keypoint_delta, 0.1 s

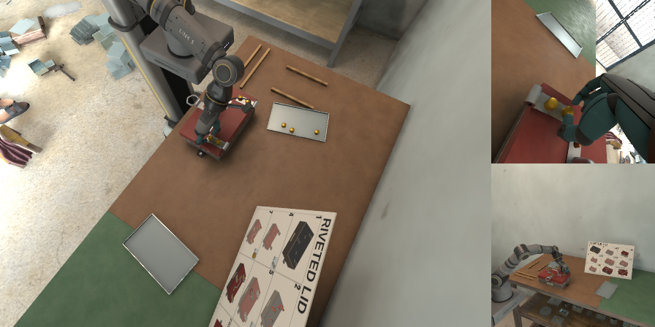R -115 618 313, -2 100 -1, -72 -2 -70, 10, tips 14 24 89, 14 56 91, 5 37 57. Base. Camera 702, -1 94 35, 100 1 0

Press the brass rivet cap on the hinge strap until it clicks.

R490494490505500505499501499t500500501i500500500m500500505
